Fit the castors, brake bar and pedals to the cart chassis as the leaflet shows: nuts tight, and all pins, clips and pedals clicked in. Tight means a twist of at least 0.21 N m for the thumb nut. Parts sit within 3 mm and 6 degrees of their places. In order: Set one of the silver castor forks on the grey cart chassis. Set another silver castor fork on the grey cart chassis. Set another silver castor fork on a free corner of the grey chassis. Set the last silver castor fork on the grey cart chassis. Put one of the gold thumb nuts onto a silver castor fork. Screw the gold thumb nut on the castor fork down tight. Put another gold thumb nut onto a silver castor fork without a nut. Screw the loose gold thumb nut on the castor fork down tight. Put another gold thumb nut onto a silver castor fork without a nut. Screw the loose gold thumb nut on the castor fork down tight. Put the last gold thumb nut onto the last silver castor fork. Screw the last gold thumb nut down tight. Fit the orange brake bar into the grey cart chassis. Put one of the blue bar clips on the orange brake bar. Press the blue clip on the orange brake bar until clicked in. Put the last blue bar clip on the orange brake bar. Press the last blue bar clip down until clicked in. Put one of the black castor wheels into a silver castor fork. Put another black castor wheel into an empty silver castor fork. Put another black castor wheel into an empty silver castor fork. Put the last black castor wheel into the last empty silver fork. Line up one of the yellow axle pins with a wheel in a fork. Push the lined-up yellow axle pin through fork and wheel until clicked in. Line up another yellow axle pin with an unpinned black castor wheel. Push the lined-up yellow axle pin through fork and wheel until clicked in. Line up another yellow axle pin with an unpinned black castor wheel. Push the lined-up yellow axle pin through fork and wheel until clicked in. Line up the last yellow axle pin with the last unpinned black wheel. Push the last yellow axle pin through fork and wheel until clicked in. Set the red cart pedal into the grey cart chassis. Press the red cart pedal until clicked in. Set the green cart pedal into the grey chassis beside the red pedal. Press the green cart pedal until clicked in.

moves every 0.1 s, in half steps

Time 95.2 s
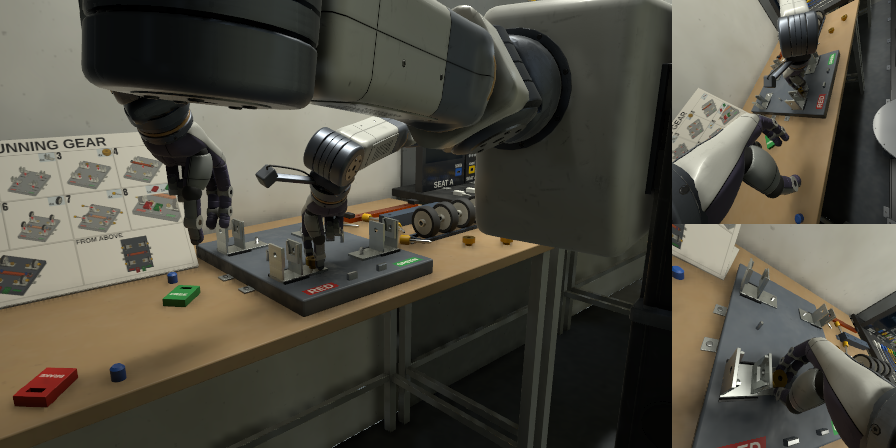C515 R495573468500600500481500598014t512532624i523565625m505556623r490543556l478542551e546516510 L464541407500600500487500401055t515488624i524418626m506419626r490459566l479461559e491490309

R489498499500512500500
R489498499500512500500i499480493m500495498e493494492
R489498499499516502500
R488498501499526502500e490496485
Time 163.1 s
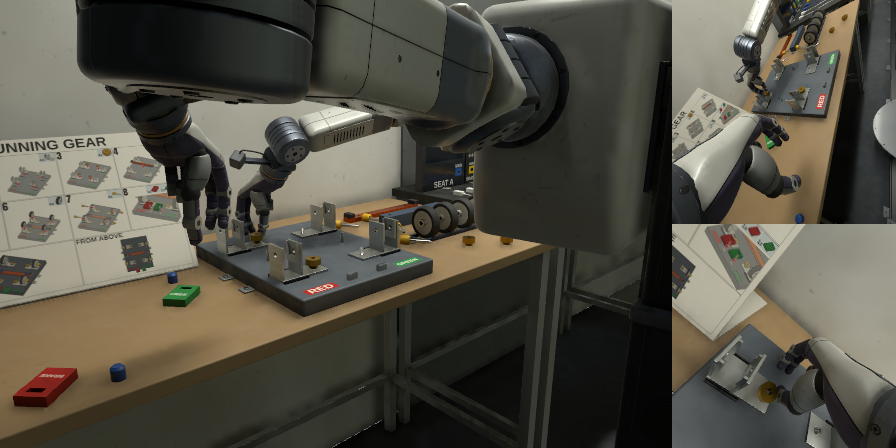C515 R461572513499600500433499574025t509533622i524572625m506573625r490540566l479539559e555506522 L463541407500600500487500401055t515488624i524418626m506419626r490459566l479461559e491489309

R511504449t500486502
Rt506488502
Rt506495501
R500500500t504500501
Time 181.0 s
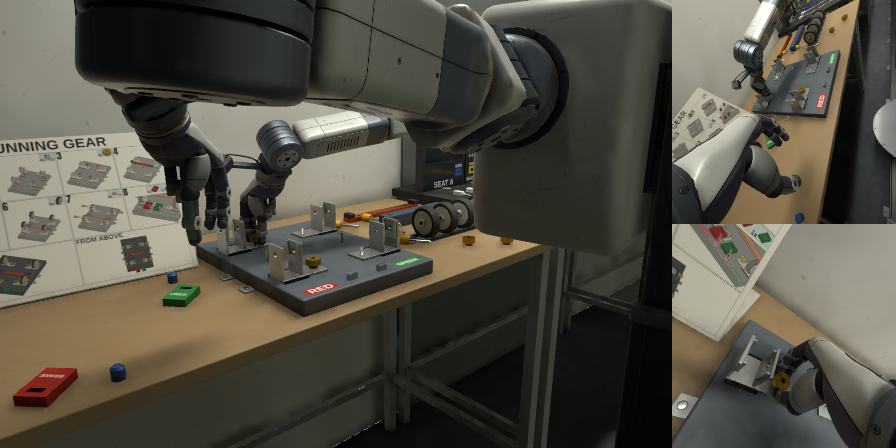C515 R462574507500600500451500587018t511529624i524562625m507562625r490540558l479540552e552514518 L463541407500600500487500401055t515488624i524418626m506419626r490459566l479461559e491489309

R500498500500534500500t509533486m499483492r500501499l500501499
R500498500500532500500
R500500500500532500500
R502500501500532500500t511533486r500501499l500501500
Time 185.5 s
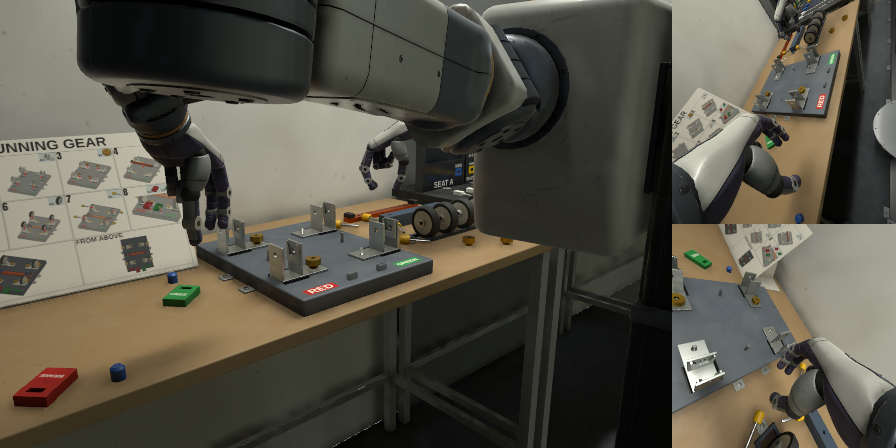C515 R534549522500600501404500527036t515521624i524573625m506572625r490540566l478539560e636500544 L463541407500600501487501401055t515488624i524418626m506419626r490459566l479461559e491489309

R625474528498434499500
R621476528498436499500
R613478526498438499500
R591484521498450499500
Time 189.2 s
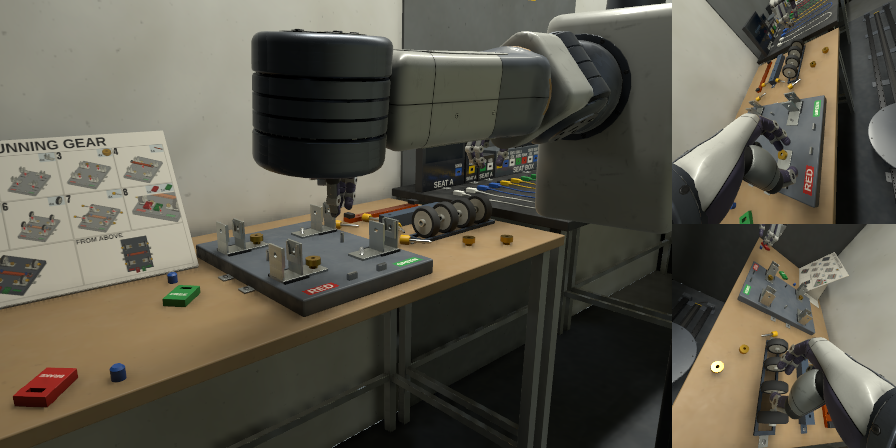C515 R594543550500600500405500468036t515521624i524573625m506572625r490540566l478539560e696501548 L508545449500600500472500404032t515475624i523428625m506429624r490459565l478461559e500505346

L596530605500522500500m500496501e421594637
L597530603500520500500t500503500
L598530602502520501500
L601530599502522501500
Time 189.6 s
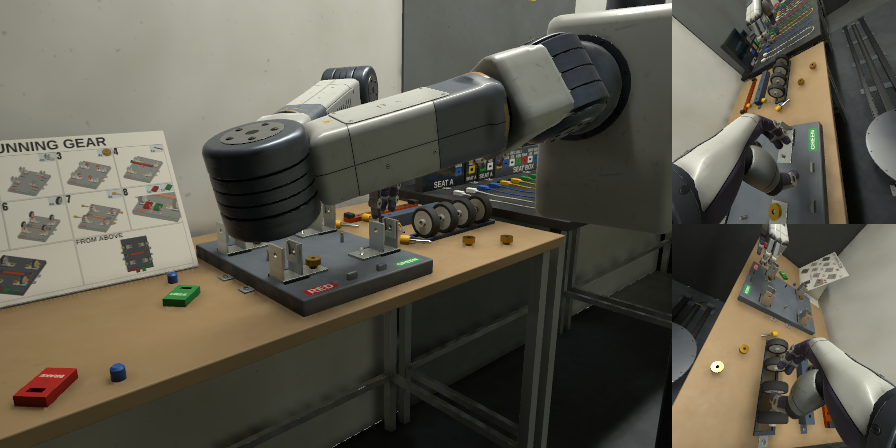C515 R594543550500600500405500468036t515521624i524573625m506572625r490540566l478539560e696501548 L526551469500600500459500409041t515481624i524425626m506425625r490459566l478461560e486522374

L603532596500522500500
L602532593500522500500
L607534593501522498500
L609532589503522499500
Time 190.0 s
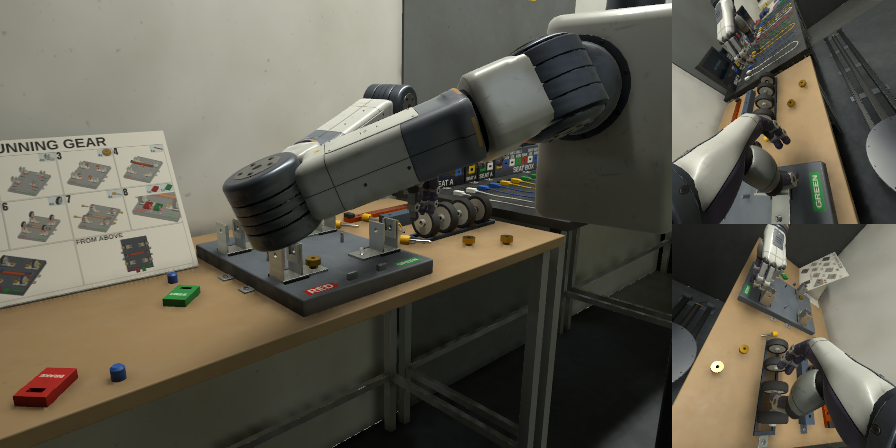C515 R594543550500600500405500468036t515521624i524573625m506572625r490540566l478539560e696501548 L546557488500600499446499416042t515481624i524425626m506425625r490459566l478461560e486533405

L610532588503522499500
L611532586502520501500
L612534584500520500500
L614534583500520500500
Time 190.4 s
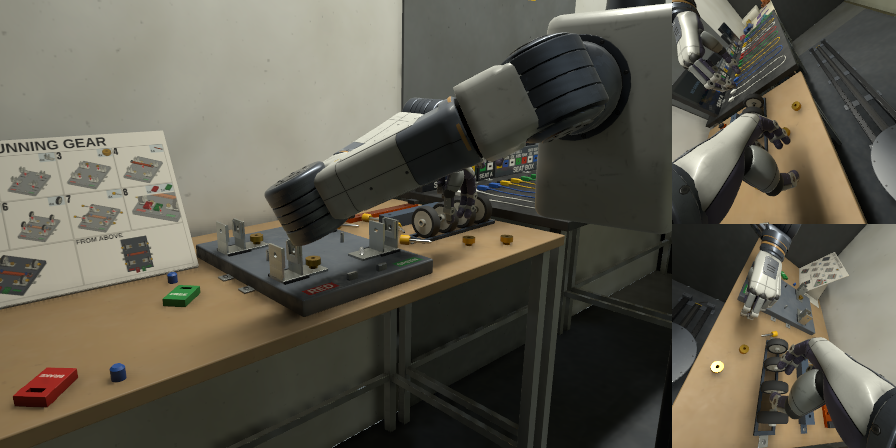C515 R594543550500600500405500468036t515521624i524573625m506572625r490540566l478539560e696501548 L568563505500600499435499424042t515481624i524425626m506425625r490459566l478461560e496540432

L613534581503522499500e573512609
L614534576503520499500
L611534573503520499500
L588530556501516498500e562492571
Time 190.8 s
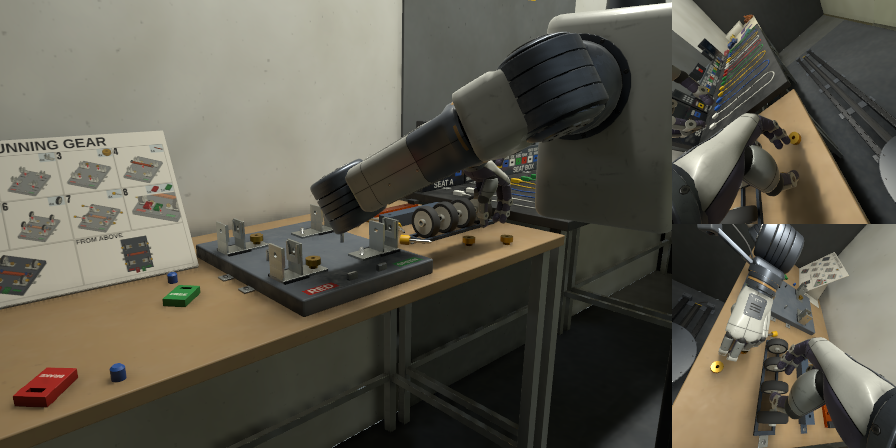C515 R594543550500600500405500468036t515521624i524573625m506572625r490540566l478539560e696501548 L590570519499600500425499434042t515481624i524425626m506425625r490459566l478461560e511542453

L561522539501510498500e535476550
L530512520501504498500e510472528
L511504508e500478513
L501502503e494480506
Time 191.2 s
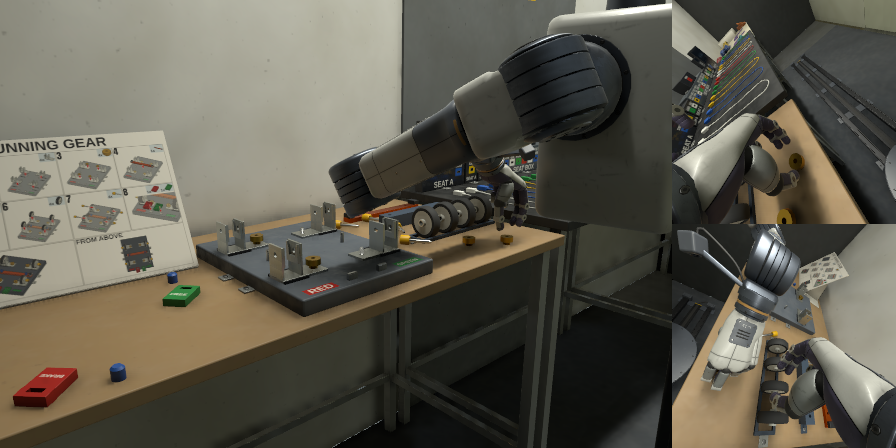C515 R594543550500600500405500468036t515521624i524573625m506572625r490540566l478539560e696501548 L599573525500600500422500438042t515481624i524425626m506425625r490459566l478461560e516537460

Le493480505
hold
L500500500
L501500498500502500500
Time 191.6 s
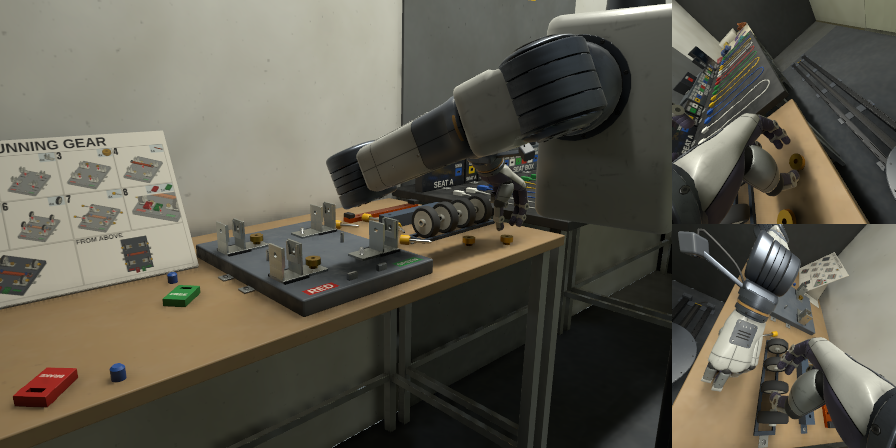C515 R594543550500600500405500468036t515521624i524573625m506572625r490540566l478539560e696501548 L599573525500600500422500438042t515481624i524425626m506425625r490459566l478461560e515535461

hold
L500500500
hold
L500506500
L500518500
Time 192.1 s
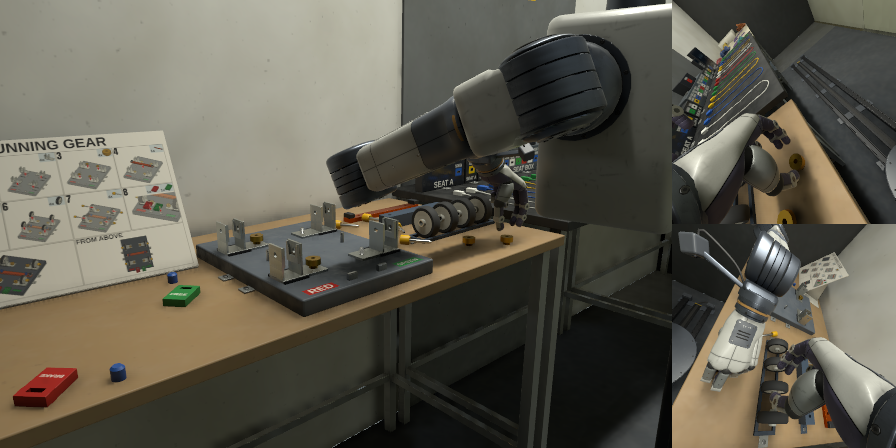C515 R594543550500600500405500468036t515521624i524573625m506572625r490540566l478539560e696501548 L599574525500600500421500439042t515481624i524425626m506425625r490459566l478461560e515535461

L498530499500498500500
L498536499
L498534499
L500524500
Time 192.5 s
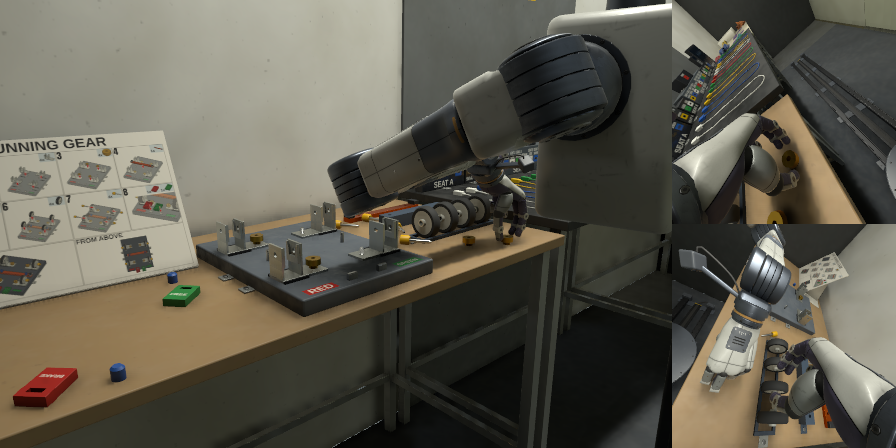C515 R594543550500600500405500468036t515521624i524573625m506572625r490540566l478539560e696501548 L599580525500600500422500438042t515481624i524425626m506425625r490459566l478461560e515538459

L500512500
L500506500
hold
hold
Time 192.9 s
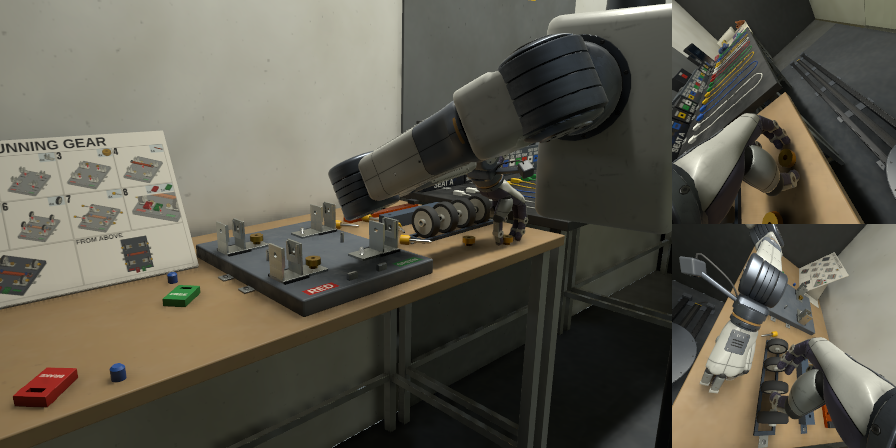C515 R594543550500600500405500468036t515521624i524573625m506572625r490540566l478539560e696501548 L599582525500600500422500438042t515481624i524425626m506425625r490459566l478461560e516539459

hold
Lt500495500i500505500m500505500
hold
Lt500495500i500506500m500505500
Lt500496500i500506500m500505500
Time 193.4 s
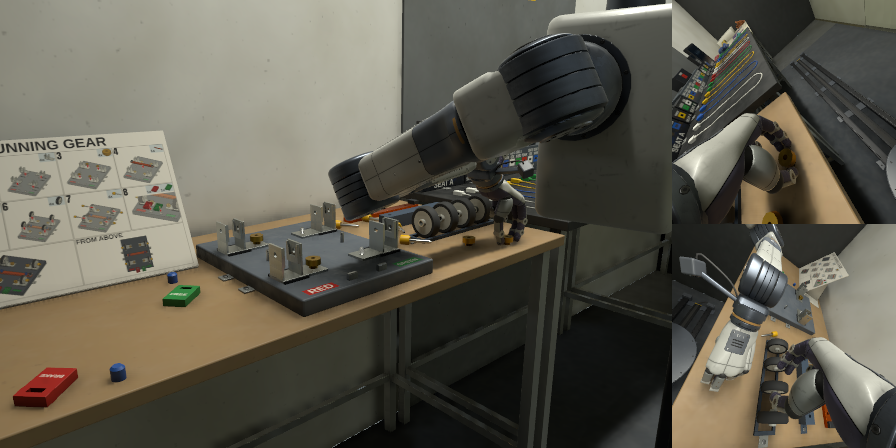C515 R594543550500600500405500468036t515521624i524573625m506572625r490540566l478539560e696501548 L599582525500600500422500438031t515476624i524431626m506430625r490459566l478461560e516539459

Lt500497500i500506500m500505500
Lt500497500i500506500m500505500
Lt500496500i500506500m500505500
Lt500496500i500506500m500505500
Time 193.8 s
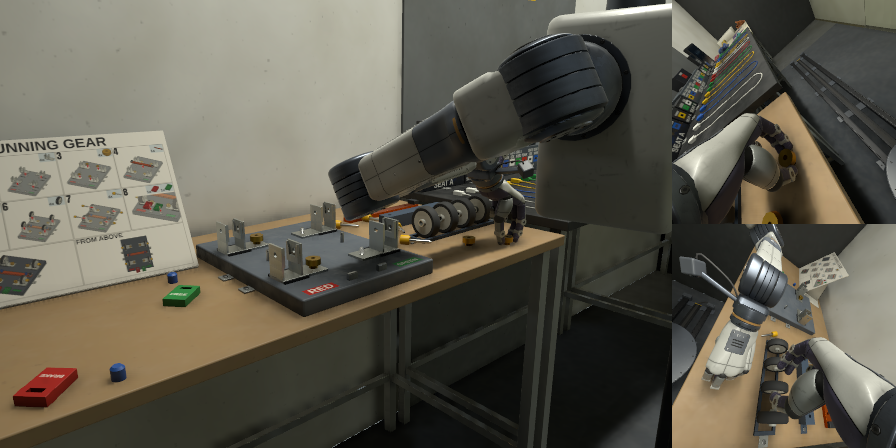C515 R594543550500600500405500468036t515521624i524573625m506572625r490540566l478539560e696501548 L599582525500600500422500438023t515474625i524437626m506436626r490459566l478461560e516539459

Lt500501500i500501500m500506500
Lt501493498i499504498m500503498r500500499l501500499
Lt501485496i499506497m500505497r500500497l501500497
Lt501484496i499506498
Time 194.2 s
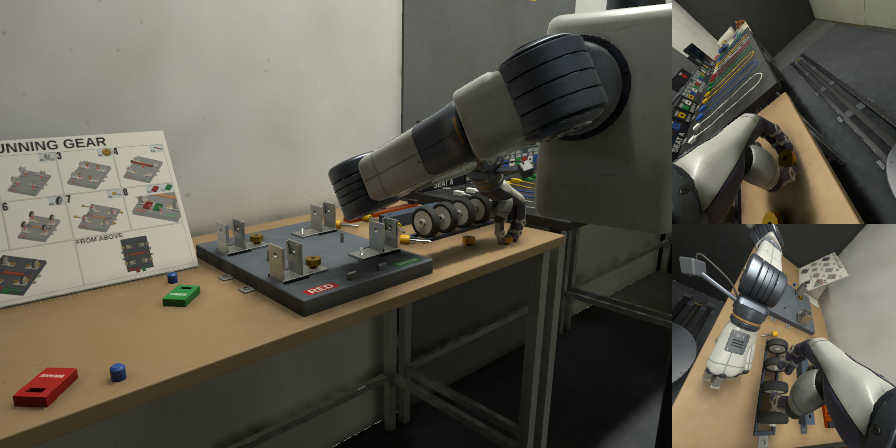C515 R594543550500600500405500468036t515521624i524573625m506572625r490540566l478539560e696501548 L599582525500600500422500438021t515473624i524439625m506437625r490459564l479461558e516539459

L498488499r500500497
L495466497500498500500i499507498r500500497l500500498
L471446487500484500500l501500498
L435438470500464500500r500500497l501500498
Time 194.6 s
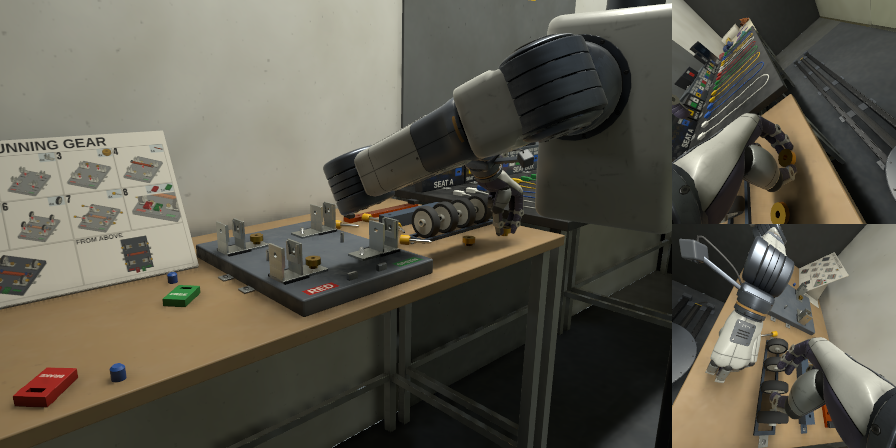C515 R594543550500600500405500468036t515521624i524573625m506572625r490540566l478539560e696501548 L595575523500600500426500433020t515473624i524438625m507437625r490460561l479461556e513537459

L400440454500446500500m499506498r500500497l500499498
L384444445500438500500t502484496i498508497m499507497l500500498
L381450443500436500500t502482495i498509497m499508497r500499497l500500498
L381454443500436500500i498510497l500499498
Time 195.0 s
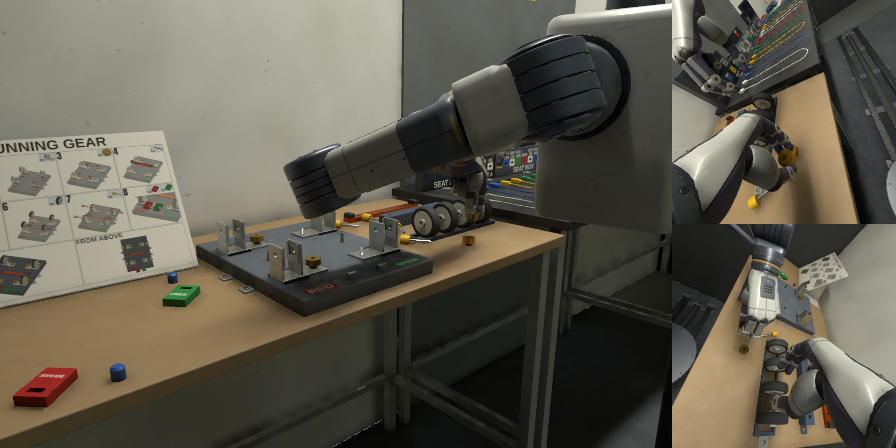C515 R594543550500600500405500468036t515521624i524573625m506572625r490540566l478539560e696501548 L573564513500600501459501409020t515472624i524438625m506437625r491459558l479460553e499534444

L379458442500434500500t502482495m500508497l500499498
L379462442497432501500r499499499e448476414
L377468441497432501500
L377472441499432502500r499499499l500499499
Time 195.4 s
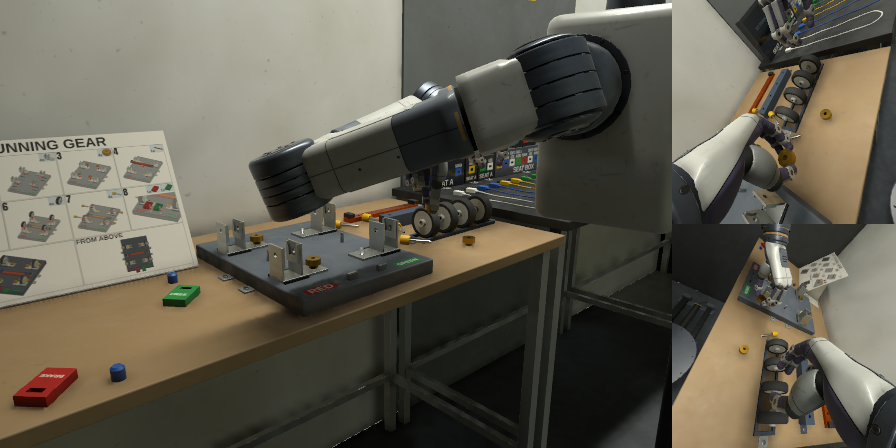C515 R594543550500600500405500468036t515521624i524573625m506572625r490540566l478539560e696501548 L549557502500600501502501400020t515472624i524439625m506437625r490458557l479459551e489530427

L375480441499432502500
L375486441497432501500
L379506442498434499500
L381532446498436499500e492500408
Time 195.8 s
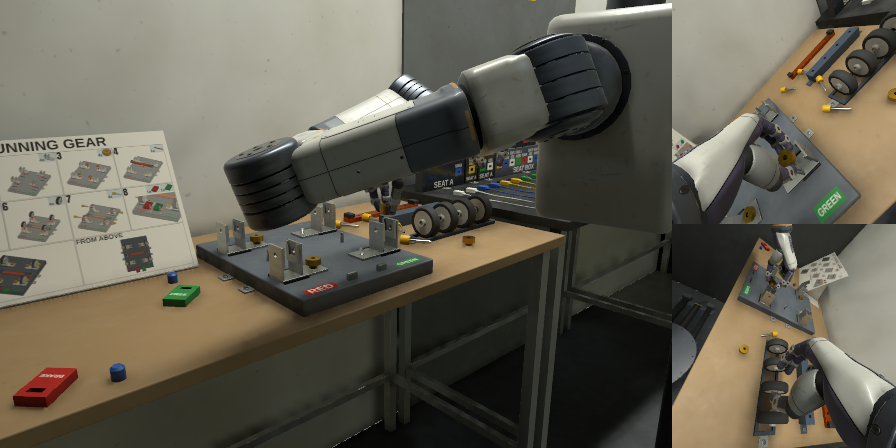C515 R594543550500600500405500468036t515521624i524573625m506572625r490540566l478539560e696501548 L526556491501600501546500411020t515472624i524439625m506437625r490458556l478458551e484528409

L407554457499450502500
L446560474499472502500
L481552490499488502500
L496532500
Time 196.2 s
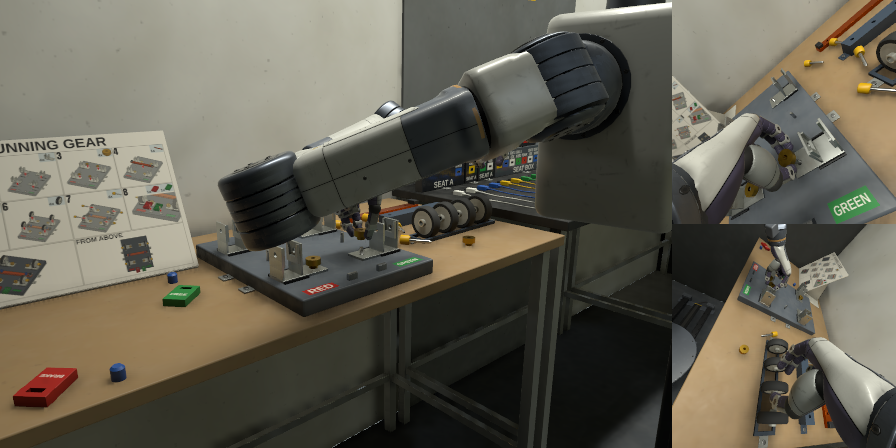C515 R594543550500600500405500468036t515521624i524573625m506572625r490540566l478539560e696501548 L516566486500600500562500421020t515472624i524439625m506437625r490458556l478458551e485531397

hold
L500504500
hold
hold
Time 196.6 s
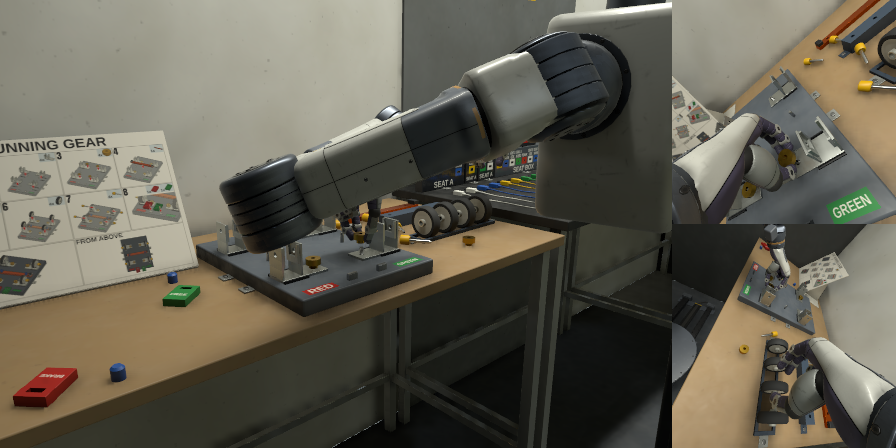C515 R594543550500600500405500468036t515521624i524573625m506572625r490540566l478539560e696501548 L515567486500600500562500421020t515472624i524439625m506437625r490458556l478458551e485532397

hold
L502500501
L502502501
L504504500
L503508499498500499500
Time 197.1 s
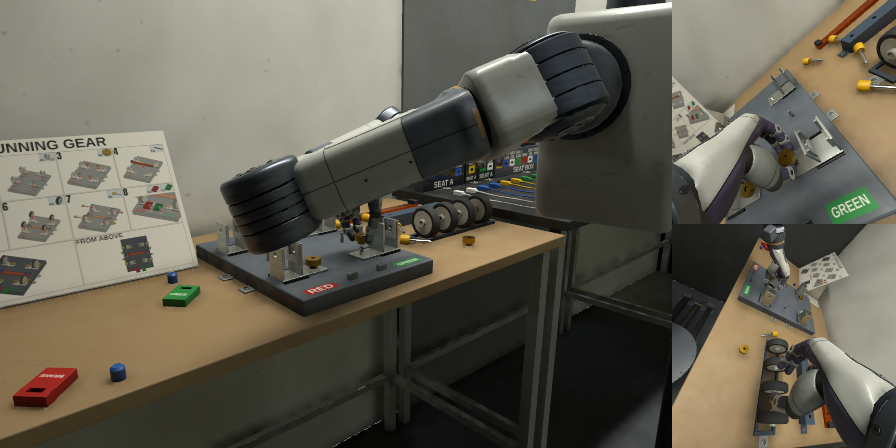C515 R594543550500600500405500468036t515521624i524573625m506572625r490540566l478539560e696501548 L516568486500600500562500421020t515472624i524439625m506437625r490458556l478458551e485532397

L503510499
L500512500
L500512500
L500512500
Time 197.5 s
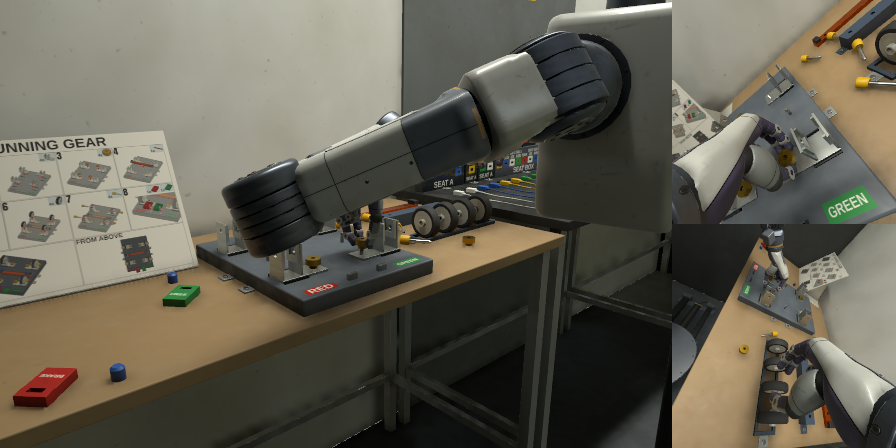C515 R594543550500600500405500468036t515521624i524573625m506572625r490540566l478539560e696501548 L516570486500600500561500421020t515472624i524439625m506437625r490458556l478458551e486533397

L500512500
L500514500
L500512500
L501508498
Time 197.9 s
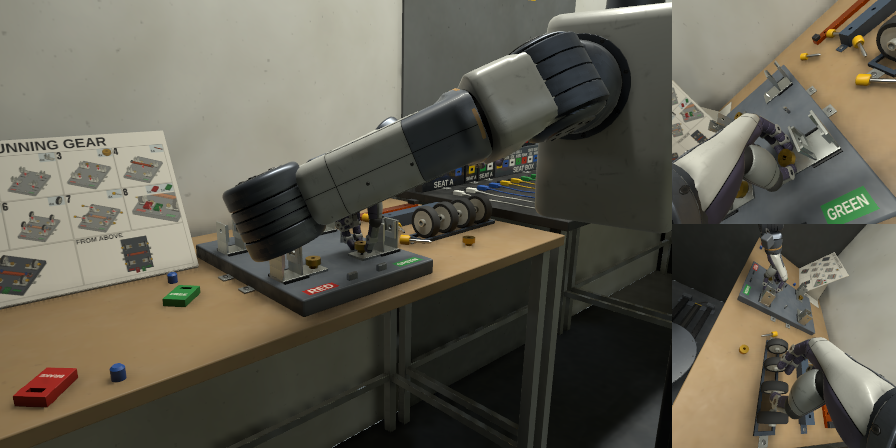C515 R594543550500600500405500468036t515521624i524573625m506572625r490540566l478539560e696501548 L516572486500600500562500421020t515472624i524439625m506437625r490458556l478458551e486534397

hold
L500500500500500500500
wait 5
Lt503484495i498509497m500507497r500499500
Lt501493498i499504499m500503499
Lt500501500i500499500m500499500r500501500
Lt500503500i500497500m500497500r500501500
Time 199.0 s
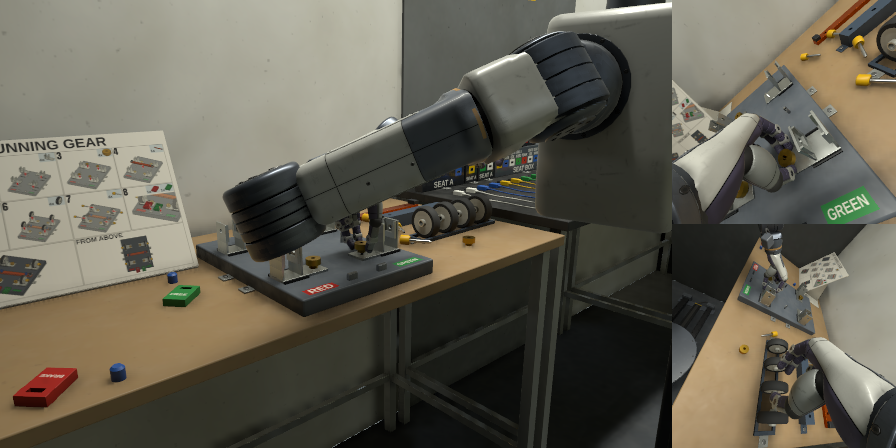C515 R594543550500600500405500468036t515521624i524573625m506572625r490540566l478539560e696501548 L516572486500600500562500421022t515474624i524437626m506436625r490458556l478458551e486534396

L501500498t500504500i500496500m500496500
Lt500507500i500489500m500491500r500501502l500501501
Lt500504500i500491500m500493500r500501506l501502505
Li500495500m500496500l500501504
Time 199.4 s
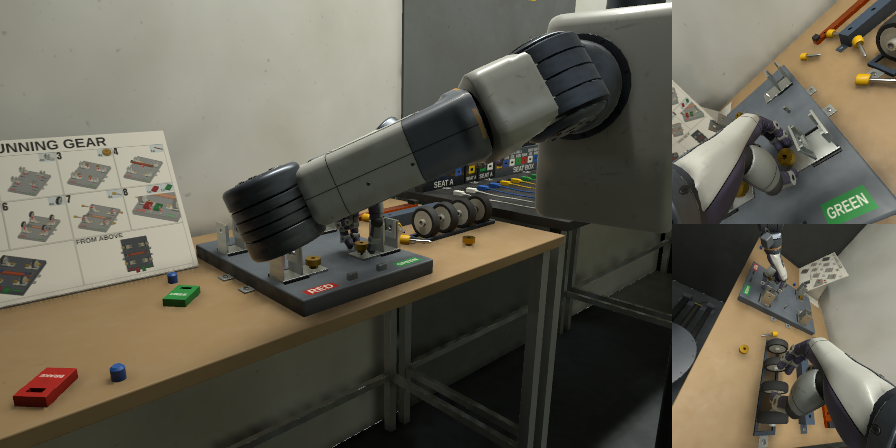C515 R594543550500600500405500468036t515521624i524573625m506572625r490540566l478539560e696501548 L516572486500600500562500421037t514479624i524427626m506428625r490459560l478460554e486534396

Ll500501503
Lr500500502l501502503
Lr500500502l501502503
Lr500500502
Lr500500502l500500502
L500500500501500498500r500500502
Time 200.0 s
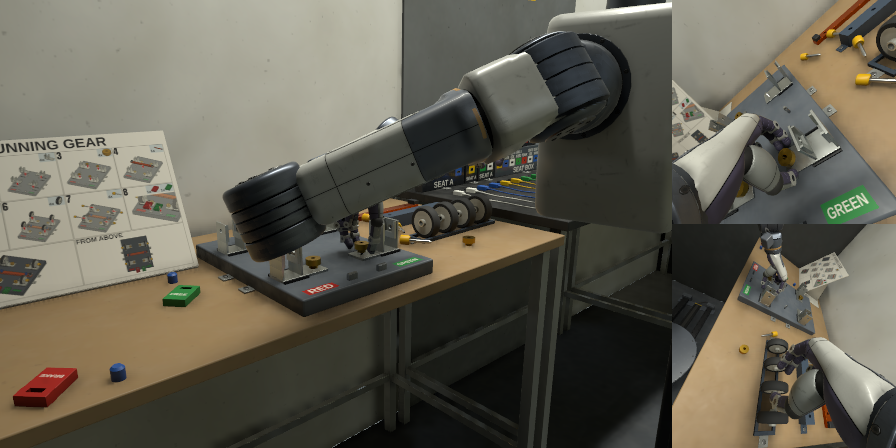C515 R594543550500600500405500468036t515521624i524573625m506572625r490540566l478539560e696501548 L516572486500600500562500421037t514479624i524428626m506428625r490460564l479462558e486534396

L501502498l500499501
Ll500499501
L499502497
hold
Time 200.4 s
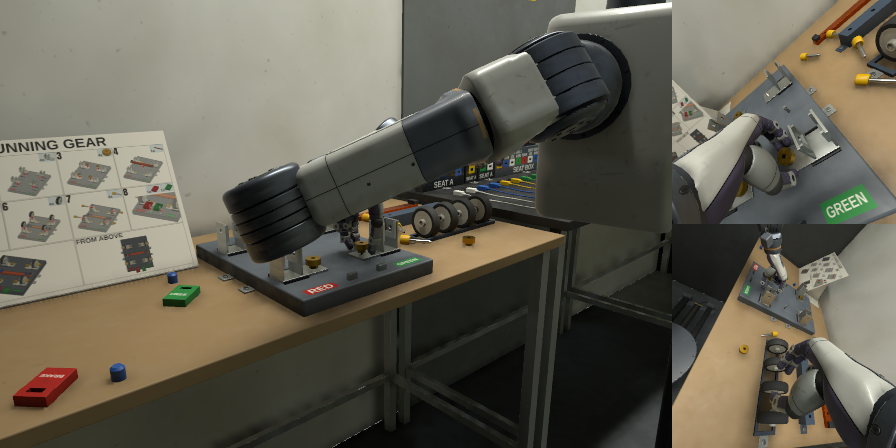C515 R594543550500600500405500468036t515521624i524573625m506572625r490540566l478539560e696501548 L516572486501600500562500421037t514479624i524428626m506428625r490459566l478461559e486534396

hold
hold
L480498508
L462498516
L457498520
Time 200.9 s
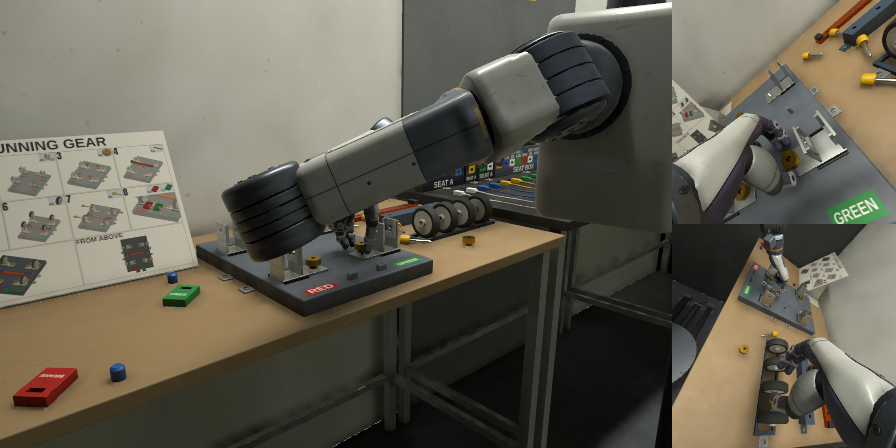C515 R594543550500600500405500468036t515521624i524573625m506572625r490540566l478539560e696501548 L513572487501600500562500421039t514482624i524428626m506428625r490459566l478461560e486534395

L470500518t501497500
L480500521t502492500
L489500526t503490500
L500500530t505489500
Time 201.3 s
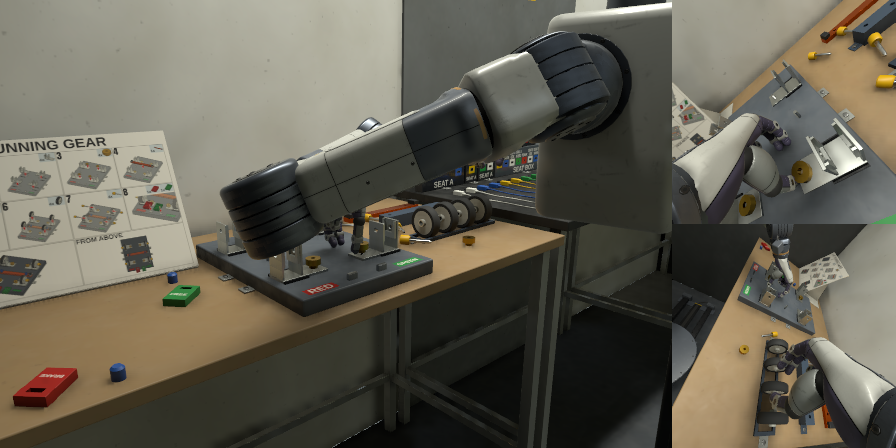C515 R594543549500600500405500468036t515521624i524573625m506572625r490540566l478539560e696501548 L508572490501600500562499421041t510484624i524428626m506428625r490459566l478461560e486533396

L512500529t507489500
L523500521t509492500
L529500513t510497500
L531502501t509503500
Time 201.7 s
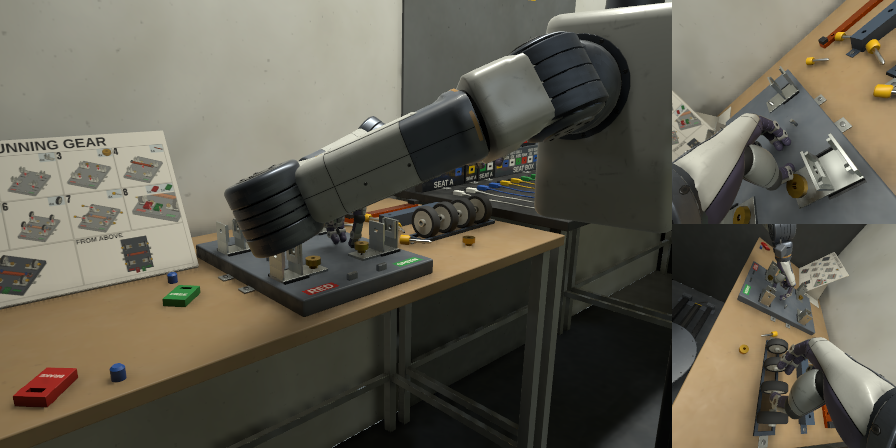C515 R594543550500600500405500468036t515521624i524573625m506572625r490540566l478539560e696501548 L510572494501600500561500421026t514468623i524428626m506428625r490459566l478461560e486534401

L530502491t507507501
L524504481t504510501
L515504476t500512502
L503504472t496513502
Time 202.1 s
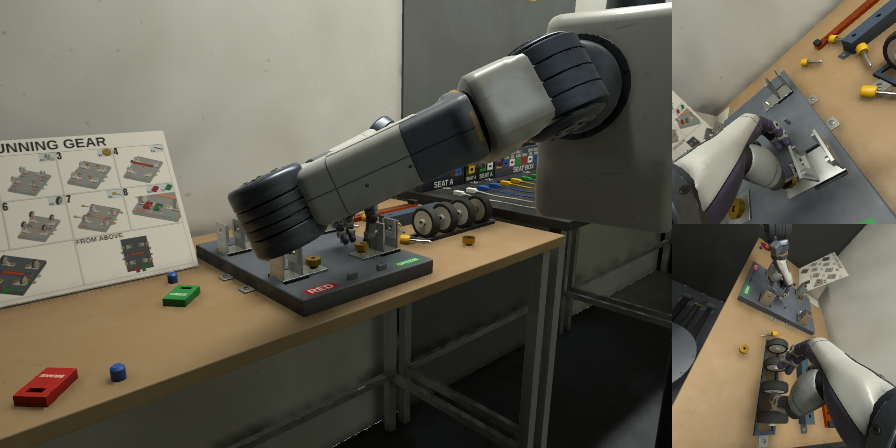C515 R594543550500600500405500468036t515521624i524573625m506572625r490540566l478539560e696501548 L514572492501600500562500421029t524471623i524428626m506428625r490459566l478461560e487535401

L493504471499500502500t493512502
L481504476t491510501
L474502486t489506500e495486475
L470500497t489499499e495484484
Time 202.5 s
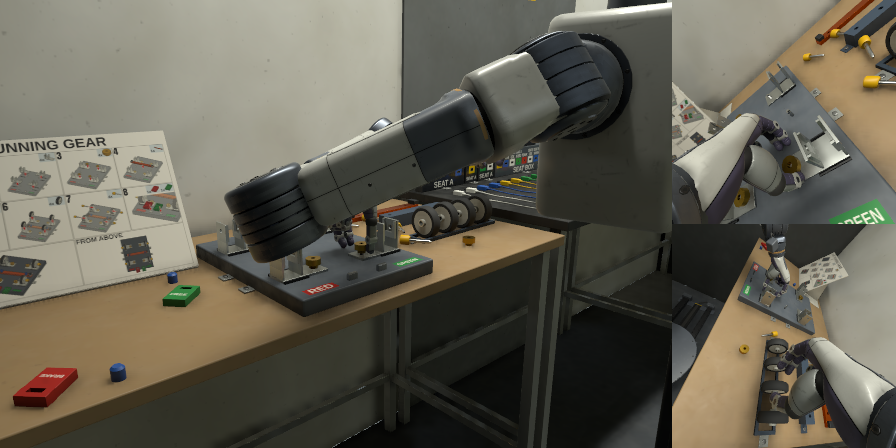C515 R594543550500600500405500468036t515521624i524573625m506572625r490540566l478539560e696501548 L512572488500600500562500421046t520488625i524428626m506428625r490459566l478461560e486534396

L473500508500500500500t491494499
L482500517t495491499
L492500523t499491499
L502500526t502491500
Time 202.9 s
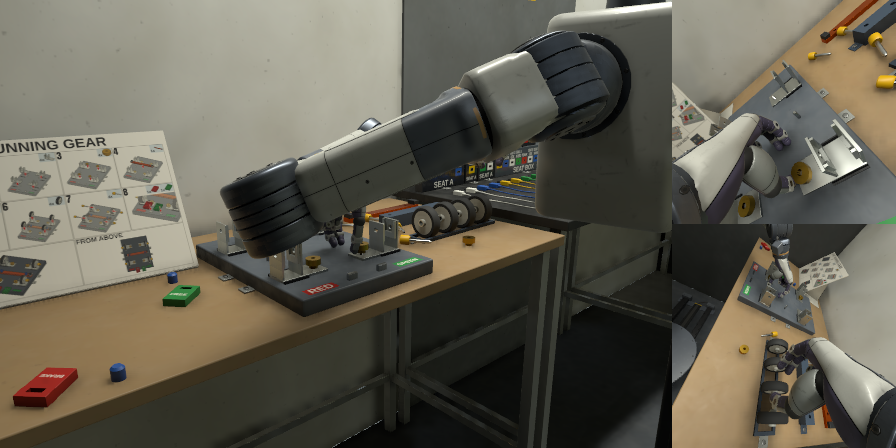C515 R594543550500600500405500468036t515521624i524573625m506572625r490540566l478539560e696501548 L508572490500600500562500421042t507485624i524428626m506428625r490459566l478461560e486533396

L509500525t505491500
L518500521t508492500
L526502514t511495500
L532502503t512499501
